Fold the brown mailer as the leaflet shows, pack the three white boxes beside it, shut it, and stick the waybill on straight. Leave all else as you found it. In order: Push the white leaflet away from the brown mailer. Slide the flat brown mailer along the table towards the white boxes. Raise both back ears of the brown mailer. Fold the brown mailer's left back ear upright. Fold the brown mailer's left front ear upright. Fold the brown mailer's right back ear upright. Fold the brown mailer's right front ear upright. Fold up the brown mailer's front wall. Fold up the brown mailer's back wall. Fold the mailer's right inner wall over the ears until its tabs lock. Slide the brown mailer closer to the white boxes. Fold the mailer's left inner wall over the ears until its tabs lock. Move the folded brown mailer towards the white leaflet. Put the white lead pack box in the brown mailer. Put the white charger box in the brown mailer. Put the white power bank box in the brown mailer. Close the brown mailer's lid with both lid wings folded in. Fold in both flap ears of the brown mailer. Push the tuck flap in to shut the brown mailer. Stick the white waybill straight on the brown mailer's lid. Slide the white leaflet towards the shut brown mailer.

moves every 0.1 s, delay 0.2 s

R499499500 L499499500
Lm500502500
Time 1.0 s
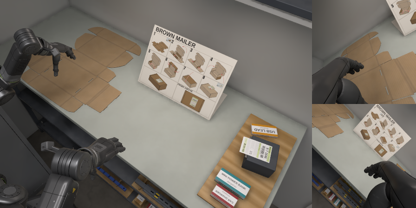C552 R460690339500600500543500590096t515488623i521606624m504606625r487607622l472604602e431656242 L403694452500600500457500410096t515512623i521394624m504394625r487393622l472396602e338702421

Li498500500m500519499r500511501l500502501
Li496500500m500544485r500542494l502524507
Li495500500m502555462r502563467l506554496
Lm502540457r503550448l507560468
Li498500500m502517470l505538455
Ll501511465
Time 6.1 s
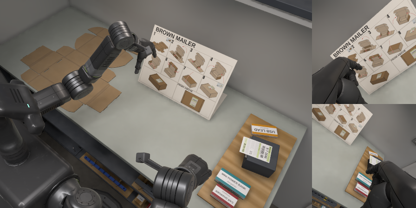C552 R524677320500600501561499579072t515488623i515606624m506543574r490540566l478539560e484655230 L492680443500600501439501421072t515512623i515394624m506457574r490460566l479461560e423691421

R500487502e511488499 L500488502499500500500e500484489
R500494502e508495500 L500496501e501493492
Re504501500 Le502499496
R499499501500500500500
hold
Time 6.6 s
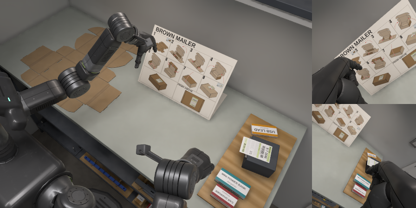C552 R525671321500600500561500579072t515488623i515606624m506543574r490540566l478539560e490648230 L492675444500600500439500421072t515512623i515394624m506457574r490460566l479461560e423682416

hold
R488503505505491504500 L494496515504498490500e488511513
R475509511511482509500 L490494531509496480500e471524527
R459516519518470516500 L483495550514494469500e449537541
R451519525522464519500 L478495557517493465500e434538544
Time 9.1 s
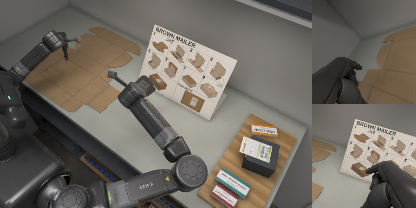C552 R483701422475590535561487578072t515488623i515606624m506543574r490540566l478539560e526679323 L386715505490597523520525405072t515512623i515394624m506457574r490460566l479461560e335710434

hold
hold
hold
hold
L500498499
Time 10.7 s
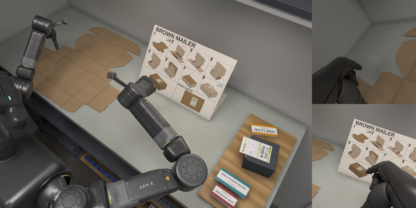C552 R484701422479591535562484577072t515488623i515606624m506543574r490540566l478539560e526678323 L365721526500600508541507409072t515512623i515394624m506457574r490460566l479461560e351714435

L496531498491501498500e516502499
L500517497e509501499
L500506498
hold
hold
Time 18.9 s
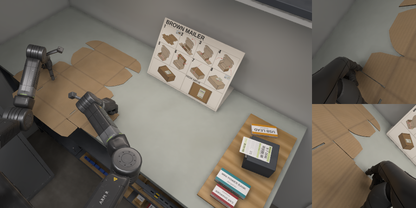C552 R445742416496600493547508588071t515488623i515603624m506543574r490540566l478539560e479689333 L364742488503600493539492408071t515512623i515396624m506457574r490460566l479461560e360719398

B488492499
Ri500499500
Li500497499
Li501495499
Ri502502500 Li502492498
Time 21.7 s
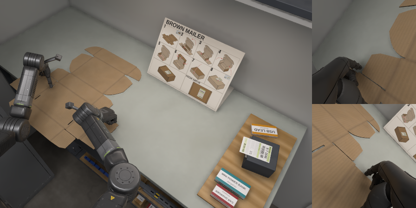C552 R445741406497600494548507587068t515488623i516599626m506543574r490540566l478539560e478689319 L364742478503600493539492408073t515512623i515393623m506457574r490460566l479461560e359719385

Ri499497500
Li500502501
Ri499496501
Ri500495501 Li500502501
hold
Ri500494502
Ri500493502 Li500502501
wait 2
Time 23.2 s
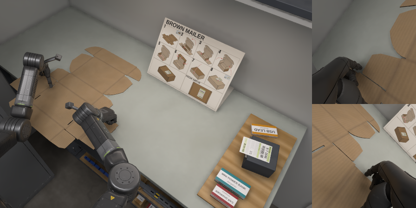C552 R445741406497600494548507587068t515488623i515598626m506543574r490540566l478539560e478689319 L364742478503600493539492408072t515512623i516394624m506457574r490460566l479461560e362719385

Le535490499
Le534486499
Ri501496501 Le531483500
Le530480500
Le528478501
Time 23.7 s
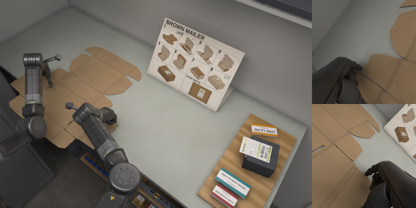C552 R445741406497600494548507587068t515488623i515598625m506543574r490540566l478539560e478689319 L364742478504600493539492408072t515512623i515395624m506457574r490460566l479461560e379716384

Ri500496501 Le526475501
Ri500495501 Le523472502
Le520470503
Le517469503
R500501498 Li501500500e513468504
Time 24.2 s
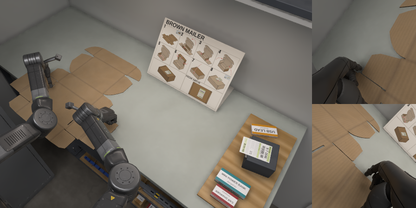C552 R445741406497600494548507587068t515488623i516598626m506543574r490540566l478539560e478689319 L364742478503600493538492408071t515512623i515395624m506457574r490460566l479461560e393705384

Le510467504
Ri500495501 Le505475504
hold
hold
hold
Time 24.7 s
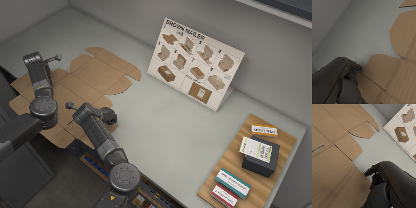C552 R445741406497600494548507587068t515488623i515598626m506543574r490540566l478539560e478689319 L364742478503600493538493408071t515512623i515395624m506457574r490460566l479461560e400690386

hold
Ri500494501
Li501499500
hold
hold
hold
hold
hold
hold
hold
hold
Li502501501
Ri501494501
hold
hold
hold
Li501502501
hold
hold
hold
Ri500494501
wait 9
Li500502501
hold
hold
Ri500495501
Li501502501
hold
hold
hold
Ri500494501
hold
hold
hold
hold
hold
hold
hold
Li502502501
hold
hold
L499498499i501502501
L498496502500500499500
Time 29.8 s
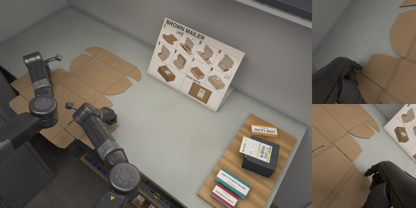C552 R445741406497600494548507587067t515488623i515597626m506543574r490540566l478539560e478689319 L364742478503600493539493408072t515512623i516394624m506457574r490460566l479461560e400689386

L496493505501501499500e491503505
L493489508503502499500e488505507
L491485510504502499500i500499500e486507507
L491482512504503498500i499498499e482506508
L492480513504505498500e479508509
L492479514504507499500e476508510
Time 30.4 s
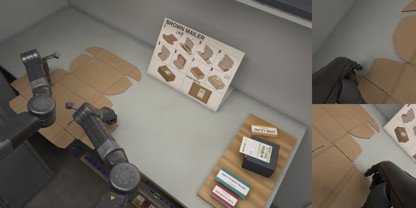C552 R445741406497600494548507587067t515488623i515596626m506543574r490540566l478539560e478689319 L362739481504600496537495407071t515512623i516396625m506457574r490460566l479461560e397691387

L493480513503508499500e473509510
L494481511502510500500e470509510
L495483508501511500500e468510509
L495486506500513501500e466509508
L495491502498513502500e464509508
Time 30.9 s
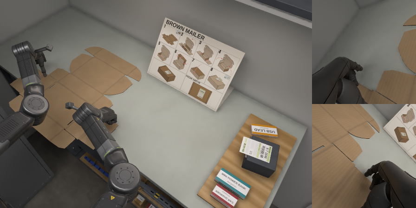C552 R445741406497600494548507587067t515488623i515596626m506543574r490540566l478539560e478689319 L359730488505600500526498403070t515512623i515397625m506457574r490460566l479461560e386694391

L495495499496513502500e461508506
L493498496495512502500e461506505
L491498494495510503500e462504504
Ri501495501 L489497494496507503500e463503502
L488494495498503503500e464501501
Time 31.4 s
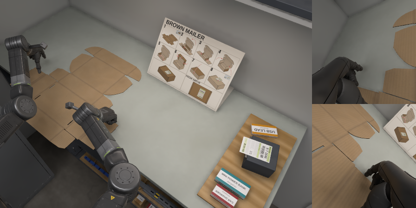C552 R445741406497600494548507587067t515488623i515596626m506543574r490540566l478539560e478689319 L356727489501600495505495400070t515512623i515397625m506457574r490460566l479461560e369699394

L489491497500499502500e465500500
L492487499502497502500e467498499
L497486500504495501500e470497499
L502484501506494500500e472497498
L507487501506494499500e474496498
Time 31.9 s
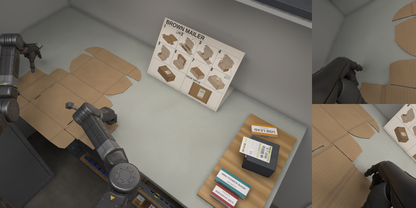C552 R445741406497600494548507587067t515488623i516596626m506543574r490540566l478539560e478689319 L351724488495600491501491400070t515512623i515397625m506457574r490460566l479461560e352700394

L511492499506495499500e475496497
L513498497504495498500e477495497
L514505494502496498500e478495496
Ri500495501 L513511491500496497500e480496496
L512516488499497498500e481496495
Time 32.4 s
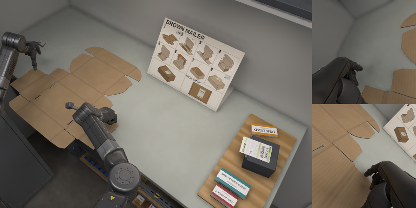C552 R445741406497600494548507587067t515488623i516596626m506543574r490540566l478539560e478689319 L354720489496600500510500401070t515512623i515397625m506457574r490460566l479461560e339698393

L510519486498497498500e482496495
L508520485497497498500e485496496
L506521485496497498500e488497497
L504520486496497498500e490497497
L502517487496497499500e491498497
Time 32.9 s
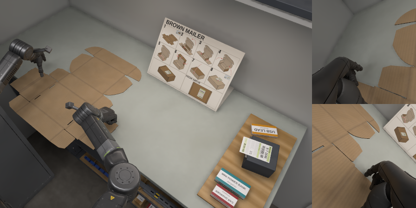C552 R445741406497600494548507587067t515488623i515596626m506543574r490540566l478539560e478689319 L359728484499600498516498401070t515512623i515397625m506457574r490460566l479461560e330697391

L501513489497498499500e493498498
Ri500496501 L500510491498498499500e495499499
L500505494e498500500
hold
L500499498499500500500
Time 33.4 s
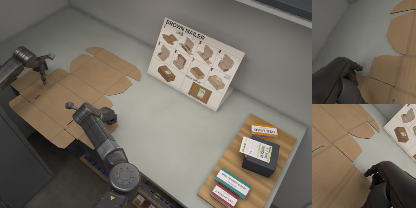C552 R445741406497600494548507587067t515488623i515596626m506543574r490540566l478539560e478689319 L360737478501600492521492402070t515512623i515397625m506457574r490460566l479461560e326695389

Ri501497501
Ri501497500
Ri501498500
Ri500499500
hold
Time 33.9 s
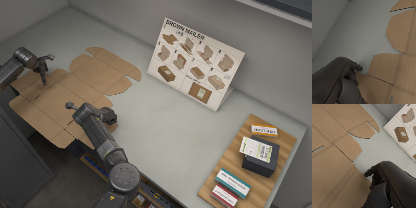C552 R445741406497600494548507587067t515488623i515596626m506543574r490540566l478539560e478689319 L360738478502600491521491403070t515512623i515397625m506457574r490460566l479461560e326696389

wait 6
Ri501499500
hold
hold
hold
Ri501498501
hold
hold
hold
hold
hold
Ri500499500
Ri501500500
Ri500500499
hold
hold
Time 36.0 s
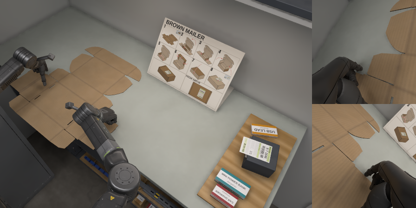C552 R445741406497600494548507587067t515488623i516597626m506543574r490540566l478539560e478689319 L360738478502600491521491403070t515512623i515397625m506457574r490460566l479461560e326696389

Ri500499501
Ri500498501
Ri501497501
hold
hold
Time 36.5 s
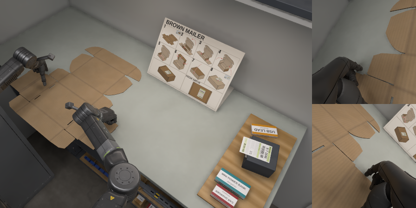C552 R445741406497600494548507587068t515488623i515597626m506543574r490540566l478539560e478689319 L360738478502600491521491403070t515512623i515397625m506457574r490460566l479461560e326696389

hold
Ri501497501
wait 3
Ri500497501
hold
hold
Ri500498500
Ri501499500
Ri501500500
hold
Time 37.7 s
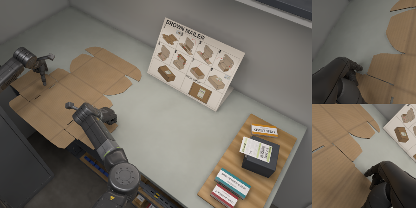C552 R445741406497600494548507587067t515488623i515596626m506543574r490540566l478539560e478689319 L360738478502600491521491403070t515512623i515397625m506457574r490460566l479461560e326696389

hold
Ri501500500
Ri500501500
hold
Ri500501499
Ri500502499
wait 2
Ri501501500
hold
L501499499
Ri501500500 L500503499
L500507498501500500500
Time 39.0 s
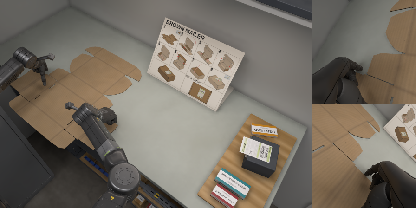C552 R445741406497600494548507587068t515488623i515598626m506543574r490540566l478539560e478689319 L360738478502600491521491403070t515512623i515397625m506457574r490460566l479461560e326696389

L500510498
R500501499i501499500 L500509498
R496502499499502501500 L500506495
R492503498498505501500 L501502491
R490503496498506501500i501498501 L503500488500501500500i500497499
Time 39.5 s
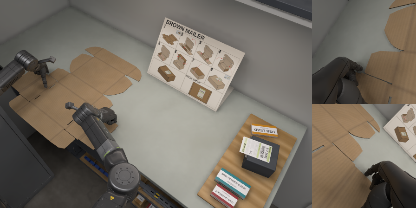C552 R445741406497600494548507587068t515488623i516597625m506543574r490540566l478539560e478689319 L360742478502600492521492403070t515512623i515397625m506457574r490460566l479461560e325697389

R492504493498506501500i502496502 L505500487500502500500
R499503486498505502500i502493502 L510500485499505500500
R507503478498505502500i502490503 L516499483499507500500
R517503473499504501500i501488503 L522499479499508500500i501503501
R524503471498504501500i500488503 L526499475500508500500i501504502
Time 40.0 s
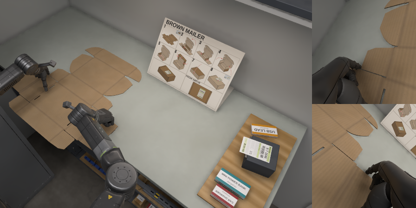C552 R443742403495600493556508582071t515488623i516603624m506543574r490540566l478539560e476690320 L363742472501600492517492402074t515512623i514391622m506457574r490460566l479461560e322697387

R530504470498505501500i498490502e530502482 L529499472500508500500i501504502
R534504470497505501500i498492501 L530500471499509500500e496499498
R537504469497505500500i498495501 L531500471499509500500i502503501
R539504468497505500500i497496500 L533499470499509500500
R540505467498505501500i497498500 L535500469499510500500i502502501
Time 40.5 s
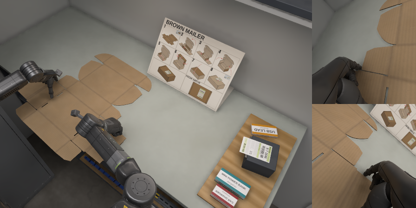C552 R454741391495600495561507579067t515488623i518595627m506543574r490540566l478539560e490691312 L375742461500600493504493400072t515512623i514394623m506457574r490460566l479461560e319698385

R541505467497505501500i496499500 L536500468499510500500
R541505466497506501500i496499500 L536501468499510500500i502499500
R541504466497506500500i496499499e526499468 L536501469499510500500i502500500
R541504466498506501500i496499499e525497467 L536500469499510500500
R541504467498505501500 L536500468499511500500
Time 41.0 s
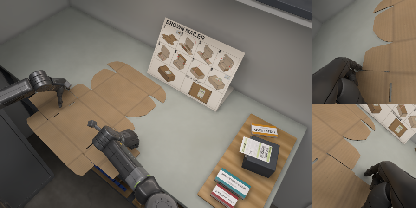C552 R473741377494600495566508575068t515488623i516597626m506543574r490540566l478539560e505692298 L392742447499600493489493401072t515512623i515394624m506457574r490460566l479461560e321700386

R541504467498505501500 L537501468499511500500
R541504467497505501500 L536501469499510500500i502499500
R541504467497506501500 L537501469499510500500i502498499
R541504467498506501500i499497501e515496463 L536501468499510500500e521507504
R540504467498505500500e514495462 L536500469499511500500
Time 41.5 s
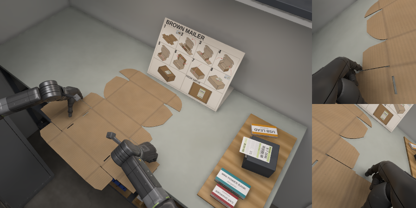C552 R491741363494600495571508570068t515488623i514598625m506543574r490540566l478539560e517691281 L409742432498600493473493404071t515512623i515395624m506457574r490460566l479461560e328704387

R538504468498505500500e511495464 L534501470499510500500
R532504472498504501500i499497500 L530501474499509500500
R527504476498504501500 L524501479499507500500i502498499
R520504482498503501500i499498500 L517501485499505501500
R514504486 L513501489499504501500
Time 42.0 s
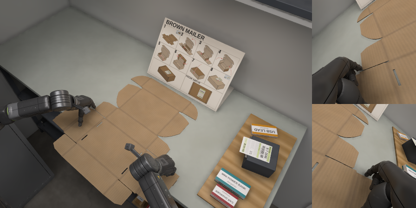C552 R508741350494600495576508565067t515488623i515596626m506543574r490540566l478539560e523689264 L424742419497600494459493409071t515512623i515396624m506457574r490460566l479461560e338708389

R510504492498502501500 L508501495i503497499
R507503497 L504500502
R506496502498503502500 L502493507498500500500
R507487505499505504500 L502484510497497499500i503496498
R509481510501514510500i500501500 L504479514491486497500i502494497
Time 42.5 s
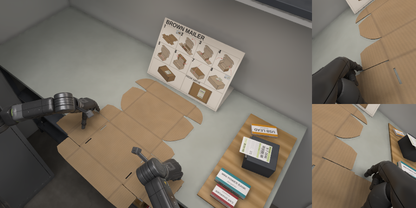C552 R513741347494600495577508563066t515488623i515595626m506543574r490540566l478539560e524688258 L428742417496600493455492411071t515512623i515397625m506457574r490460566l479461560e342709389

R509480513502525517500i501508499e499493514 L506480516485474494500i499496499
R510484516504536525500i501510498 L508484517478464492500i498498499
R510486518505542528500 L510486517475458491500
R509488518505545530500i500503499 L511487516473455490500
R508489517505545531500 L511488514474455490500
